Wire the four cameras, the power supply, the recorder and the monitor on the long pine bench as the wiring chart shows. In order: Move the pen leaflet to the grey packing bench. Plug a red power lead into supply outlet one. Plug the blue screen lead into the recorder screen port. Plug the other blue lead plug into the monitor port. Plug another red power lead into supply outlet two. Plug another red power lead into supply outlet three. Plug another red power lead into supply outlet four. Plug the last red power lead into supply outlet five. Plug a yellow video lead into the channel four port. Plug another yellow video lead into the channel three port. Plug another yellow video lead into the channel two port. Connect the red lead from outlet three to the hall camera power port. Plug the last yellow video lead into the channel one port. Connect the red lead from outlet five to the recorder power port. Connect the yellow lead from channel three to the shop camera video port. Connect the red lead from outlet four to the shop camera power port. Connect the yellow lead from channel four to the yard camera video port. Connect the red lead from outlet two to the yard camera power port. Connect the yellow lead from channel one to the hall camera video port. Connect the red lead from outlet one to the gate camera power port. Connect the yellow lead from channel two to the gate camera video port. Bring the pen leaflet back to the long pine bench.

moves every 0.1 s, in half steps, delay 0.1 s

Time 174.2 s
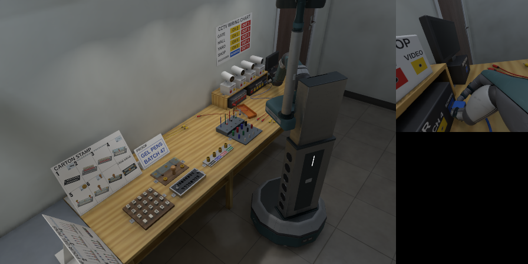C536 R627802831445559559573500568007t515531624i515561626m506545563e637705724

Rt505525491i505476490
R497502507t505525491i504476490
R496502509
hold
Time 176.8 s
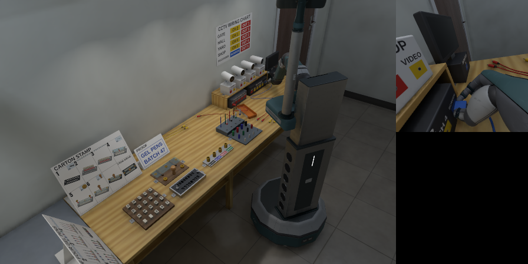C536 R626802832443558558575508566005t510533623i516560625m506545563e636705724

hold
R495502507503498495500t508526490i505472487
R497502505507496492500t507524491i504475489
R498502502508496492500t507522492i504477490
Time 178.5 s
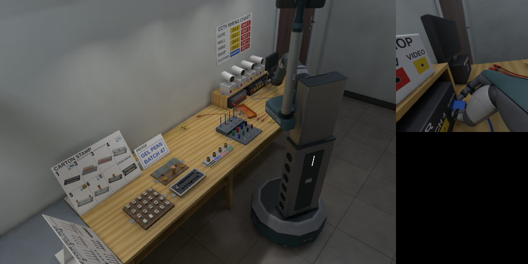C536 R627802832444559559573501569011t513529624i517564626m506545563e637706724

Rt501497501i498504500
Rm500500506
Rt502500500i499500500m500500505
Rm500499504
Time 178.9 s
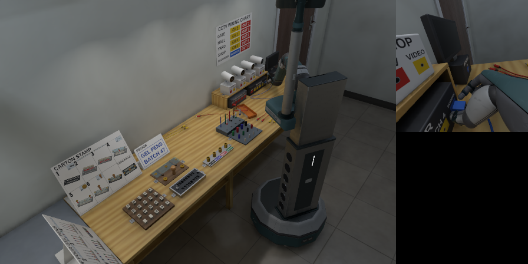C536 R627802832444559559573501569017t514525624i516569626m506544570e637706724

R508494492t502499500m500499503
R520484479502502500500m500500502
R540468460500506500500
R564452439500510500500
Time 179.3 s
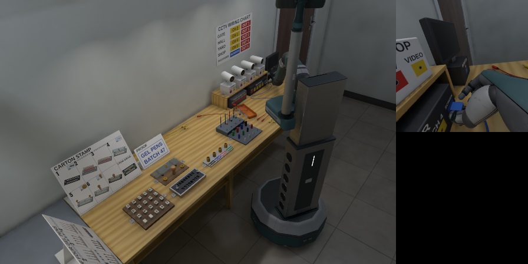C536 R629800830445559559573500568017t516525624i516569626m506543574e638703724

R571436431500512500500t499500500
R560428439500510500500
R544436457498508500500
R527454474498506500500
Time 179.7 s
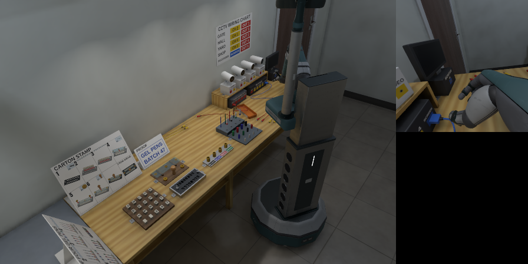C536 R643787817450558564579500562017t515524624i516569626m506544574e644683720

R513474487
R505490495
hold
hold
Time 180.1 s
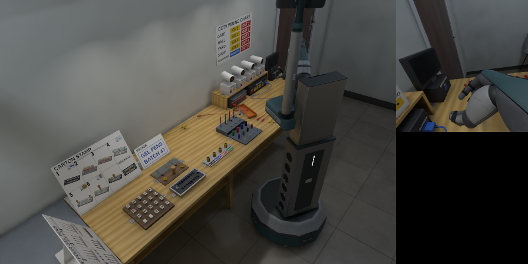C536 R647781813452559565580500560017t515524624i516569626m506544574e646676717

R495500495493502508500
R487500487485506516500
R476500475475512526500
R467498464465518536500
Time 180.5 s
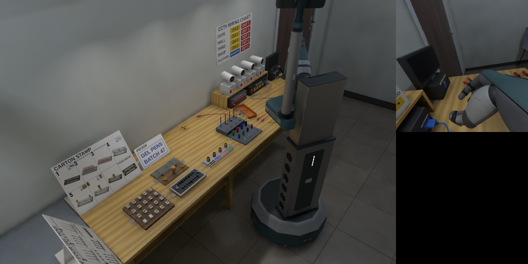C536 R645781812450560563581508558017t515524624i516569626m506544574e645674717

R462500459457524538500
R462500457455526537500
R459498456452530533500
R459498456451532529500
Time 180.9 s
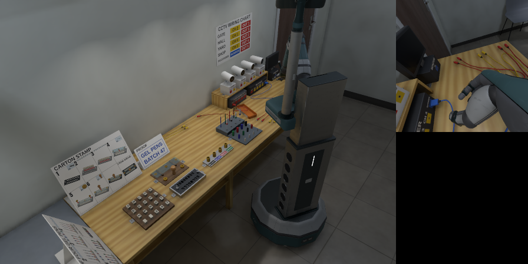C536 R637781801442562553581549532017t515524624i516569626m506544574e640663712

R457498456450534525500
R458498458449536521500
R458498458448538516500
R457498456449538509500
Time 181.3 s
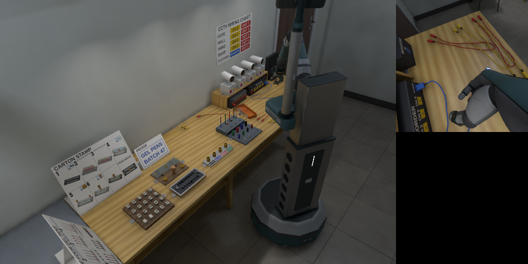C536 R629781793443568546575566495017t515524624i516569626m506544574e636660710

R456498457448538503500
R457498456449540499500
R456498459449540493500
R456498459448538487500
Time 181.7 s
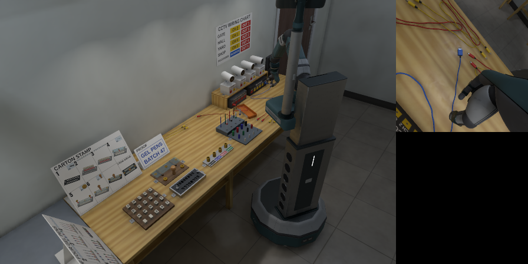C536 R620781782452581533564558449017t515524624i516569626m506544574e631662711

R458500458449536481500
R460500458452534476500
R463500463459530474500
R468502468466524475500
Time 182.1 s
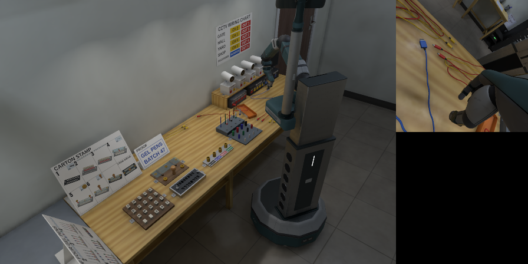C536 R612781772472595511550525417017t515524624i516569626m506544574e623673716

R479502478475516481500
R487502487485508487500
R497502495492504493500
R500502498
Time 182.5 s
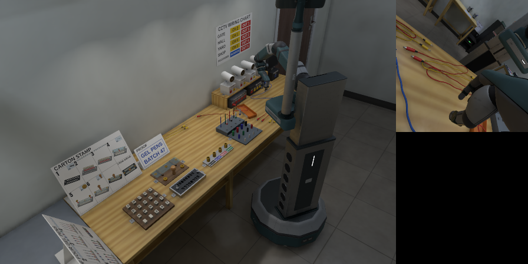C536 R607781766487599496541501409017t515524624i516569626m506544574e617684718

hold
hold
B500500498
B500500492
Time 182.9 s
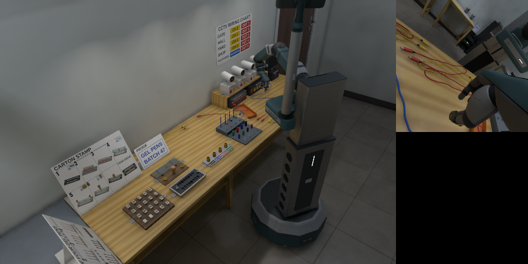C536 R607781766488599495540500408017t515524624i516569626m506544574e617685718

B500500482
B500500472
R504500501 B500500463
B500500456
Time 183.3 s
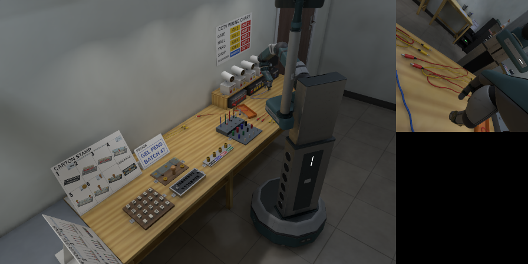C536 R616781768488599496535500406017t515524624i516569626m506544574e622685719

B500500448
B500500441
R502500499 B500500434
B500500430
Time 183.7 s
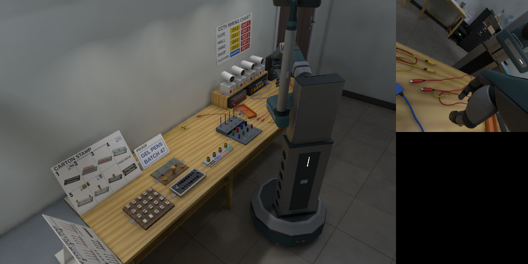C536 R640781770487599498519500402017t515524624i516569626m506544574e637685721

R503500501500500500500 B500500426
B500500422
B500500420
B500500419
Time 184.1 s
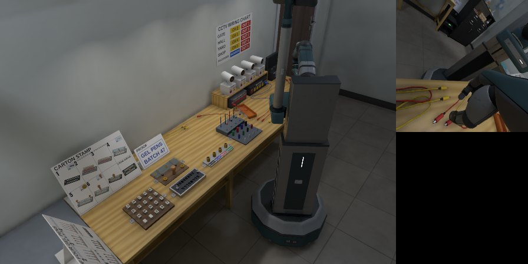C536 R678781766487599501493500400017t515524624i516569626m506544574e665685719

B500500419
B500500420
B500500422
B500500426
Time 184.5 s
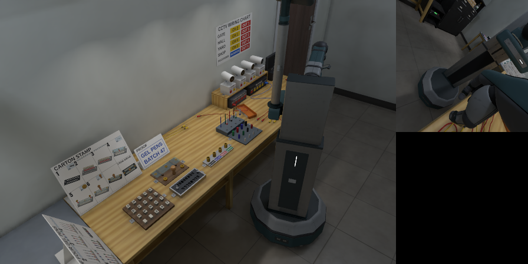C536 R708781755487599504471500404017t515524624i516569626m506544574e682685713

B500500430
B500500436
B500500442
B500500449
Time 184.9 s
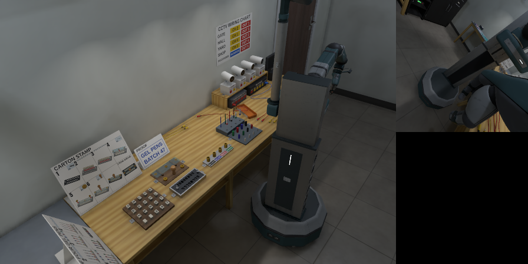C536 R735781737489599506451500413017t515524624i516569626m506544574e703685700

R497498501 B500500456
B500500465
R497500501 B500500474
B500500483
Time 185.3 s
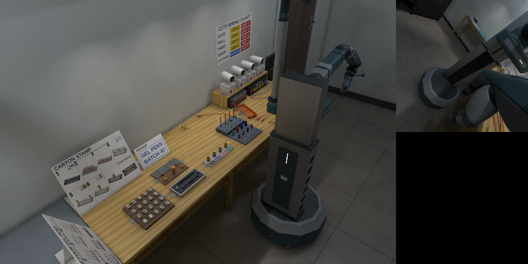C536 R746781726489599508442500419017t515524624i516569626m506544574e710685694

R497500503 B500500492
B507500498
B520500501
B535500501
